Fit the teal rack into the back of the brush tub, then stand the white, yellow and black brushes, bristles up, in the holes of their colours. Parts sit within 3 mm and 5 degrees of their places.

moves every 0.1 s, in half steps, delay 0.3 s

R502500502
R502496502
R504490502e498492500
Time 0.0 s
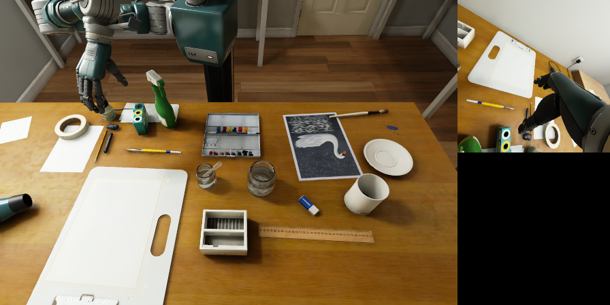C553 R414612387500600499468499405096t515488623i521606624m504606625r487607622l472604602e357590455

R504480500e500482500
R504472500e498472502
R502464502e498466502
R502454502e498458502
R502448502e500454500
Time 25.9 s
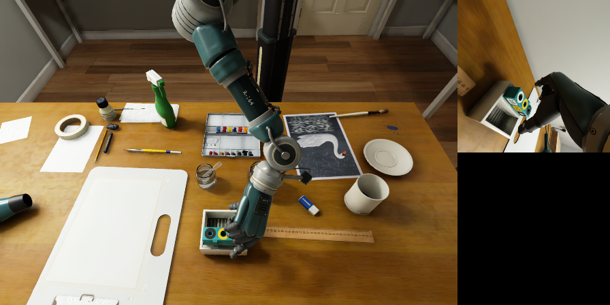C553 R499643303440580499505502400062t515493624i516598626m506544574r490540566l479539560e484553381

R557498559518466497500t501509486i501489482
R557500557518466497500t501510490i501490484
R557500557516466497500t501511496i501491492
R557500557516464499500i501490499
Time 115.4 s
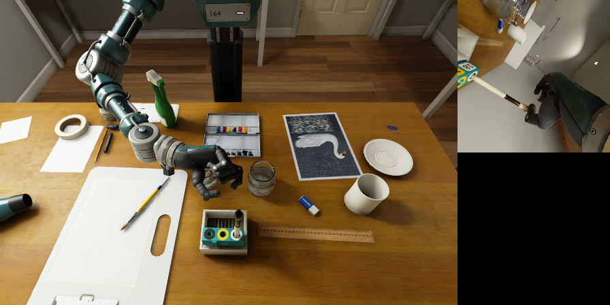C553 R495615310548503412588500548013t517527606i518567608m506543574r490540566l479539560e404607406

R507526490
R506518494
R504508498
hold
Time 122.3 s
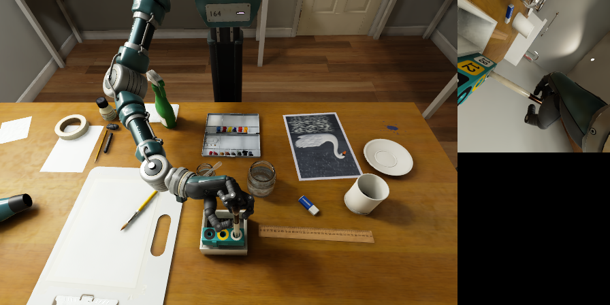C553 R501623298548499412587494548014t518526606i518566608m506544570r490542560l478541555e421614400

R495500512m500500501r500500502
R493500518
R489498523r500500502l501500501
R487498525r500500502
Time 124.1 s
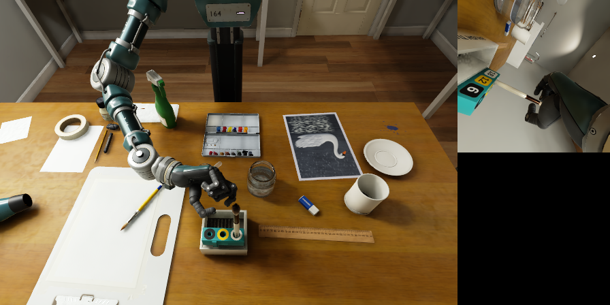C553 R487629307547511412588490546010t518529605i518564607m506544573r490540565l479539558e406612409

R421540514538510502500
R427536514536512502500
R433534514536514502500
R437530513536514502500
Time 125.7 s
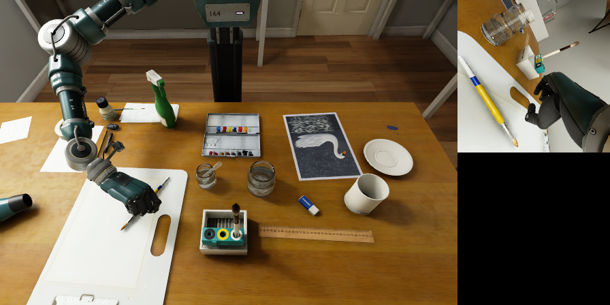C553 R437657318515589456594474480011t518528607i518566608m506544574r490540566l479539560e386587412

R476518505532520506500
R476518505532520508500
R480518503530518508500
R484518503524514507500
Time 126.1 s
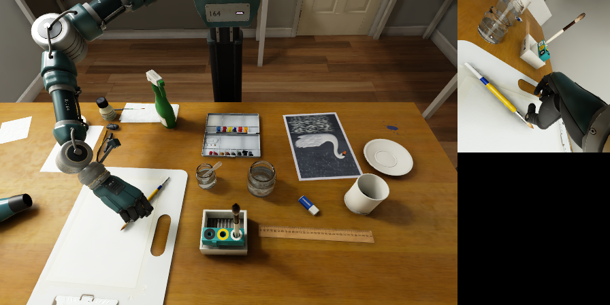C553 R430662319507597478591485461011t518528607i518566608m506544574r490540566l479539560e388582407

R490520503518510505500
R494518502512508503500
R498510504506504504500
Re507496490
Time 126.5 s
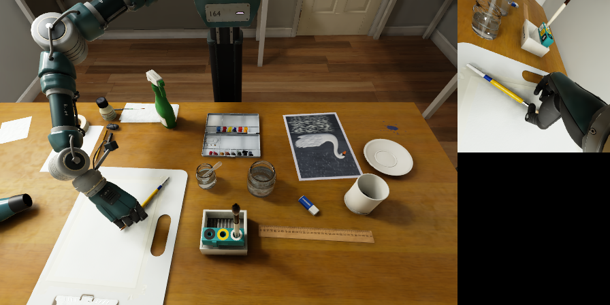C553 R426666320501600496587497450011t518528607i518566608m506544574r490540566l479539560e392581402

R502496502500500500500
hold
hold
hold
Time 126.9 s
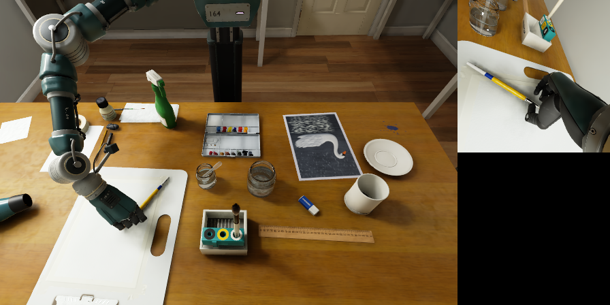C553 R426668321500600500586500448011t518528607i518566608m506544574r490540566l479539560e394580401

hold
R502500502
R502504504
R502508504500500502500
R502510504
R502510502
R502510502500502500500
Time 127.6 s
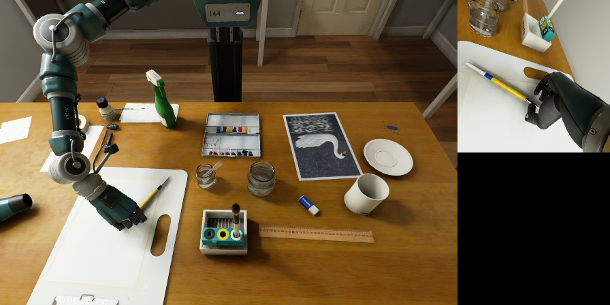C553 R426669321500600500586499448011t518528607i518566608m506544574r490540566l479539560e394580401

R502508502
R502506502
R502506502
R502506504
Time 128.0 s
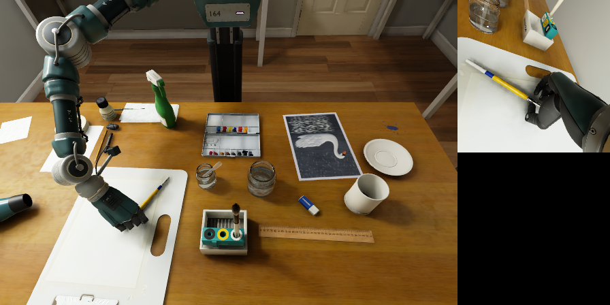C553 R426671321500600500585500448011t518528607i518566608m506544574r490540566l479539560e395582400

R502498502
hold
hold
R502498504
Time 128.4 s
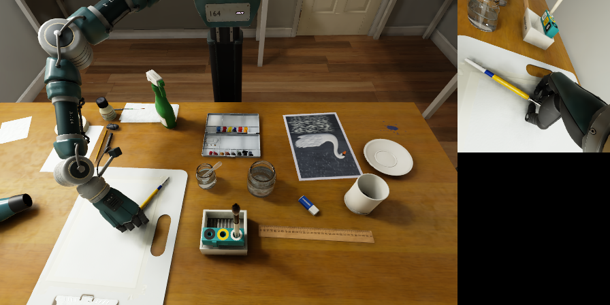C553 R426672321500600500585500448011t518528607i518565607m506544574r490540566l479539560e395582400

hold
Ri499501501
hold
hold
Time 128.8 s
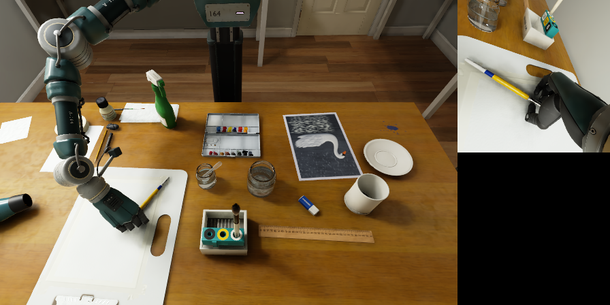C553 R426672321500600500585500448011t518528607i517565608m506544574r490540566l479539560e395582400

R500500502
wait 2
Rt500502500i500499500
Rt500505500i501495500
hold
Ri501495500
Ri500495500
Rt500501499i500495500
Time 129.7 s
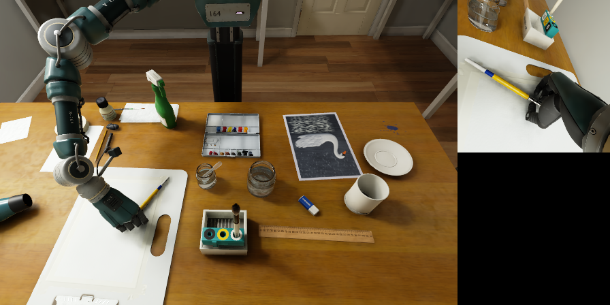C553 R426672321500600500585500448005t518532607i518562608m506544574r490540566l479539560e395582400

Rt500502500i500495501
Rt500503500i501496501
Rt500500499i500499500
Rt500501498i500498498m500500499r500500499l500500499
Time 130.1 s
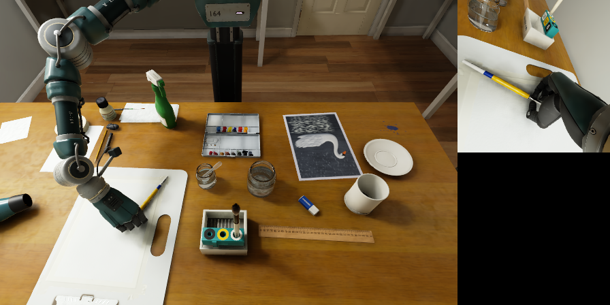C553 R426672321500600500585500448001t518534606i519557608m506544574r490540566l479539560e395582400

Rt500503498i500497498m500500497r500500497l501500497
hold
Rt501504499i501497499m500500497r500500497l501500497
Rm500500497r500500497
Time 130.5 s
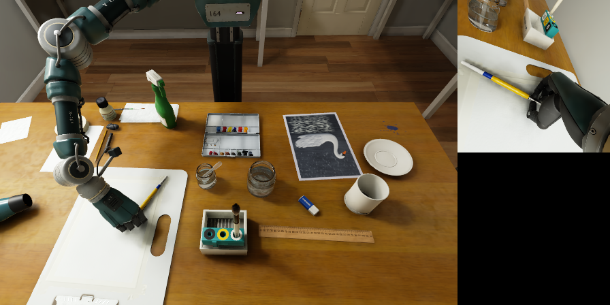C553 R426672321500600500585500448000t517535606i519555607m506544573r490540565l479539559e395582400

Ri501497499m500500497r500500497l500500498
R502498502t500504498i500496498m500500497r500500497l500500498
R502496502t501510495i501491495m500500497r500501498l500501498
R502492502t502516491i503485491
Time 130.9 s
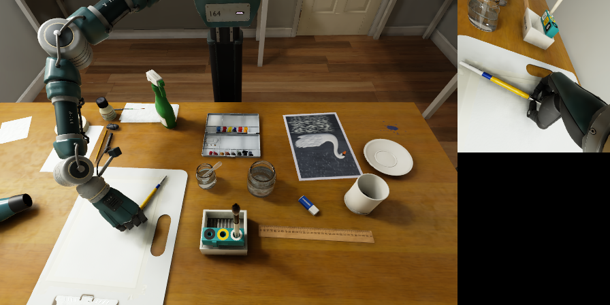C553 R426672321500600500585500448000t518535606i519555607m506544569r490540561l479539555e395582400

R502484502t503519489i504483489m500501498r500501498l500501499
R502478502m500501498l500501498
R508470502496496498500i504482488m500501498r500501498
R516464501490492497500m500500498
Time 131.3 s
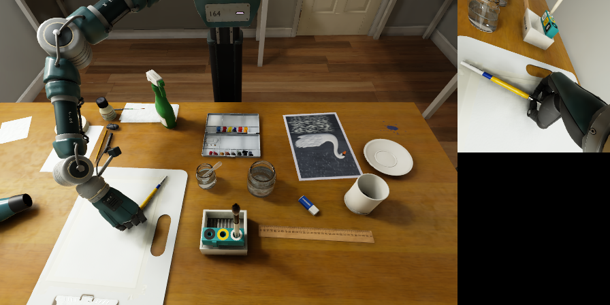C553 R426671321500600500585500448000t518537605i519554607m507544566r490541559l479540553e395581400

R528454497482486493500r499501499l500501499
R538446494474482491500
R544444494470478492500
R546446494470476492500i504483487r500501499
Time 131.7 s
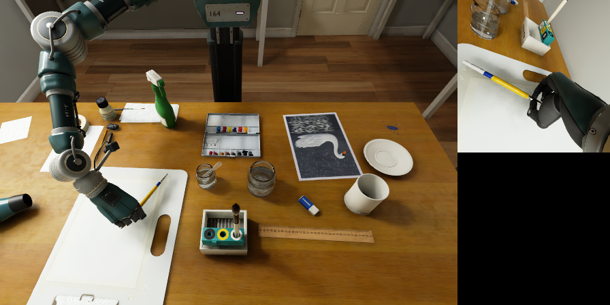C553 R429664320502600493588494453000t518537606i519554608m507545563r490542557l478541552e391578403

R550448493470476492500
R550448491468478492500
R552448491468478494500
R552448491468476494500
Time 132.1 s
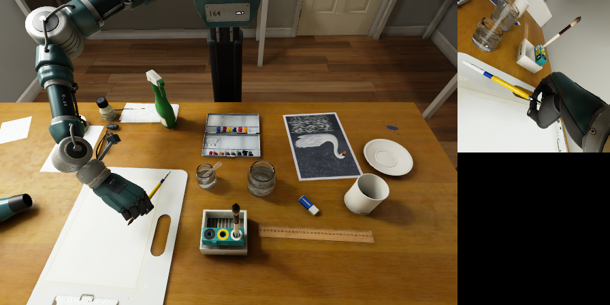C553 R438652317511595472594481471000t518537606i519554608m507545563r490543556l478542551e388578406

R554448491466476494500
R554450493466478494500
R554450491466478496500
R554452491466478496500
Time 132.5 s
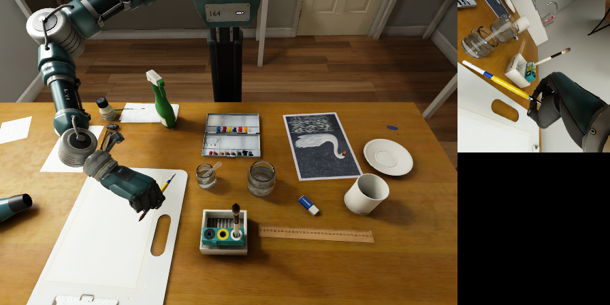C553 R449641314521585452596472493000t518537606i519554608m507545563r490543556l478542551e387580408

R554452491466480496500
R552454491466480496500
R552454491466480496500
R552458491466480496500
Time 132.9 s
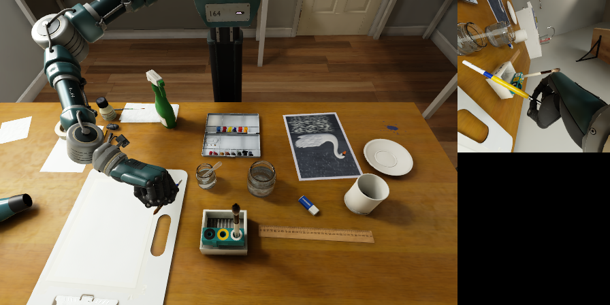C553 R460630311531571437595471514000t518537606i519554608m507545563r490543556l478542551e389584407

R552458491464482496500
R550462489464482496500
R548464490464482496500
R546468490464482494500
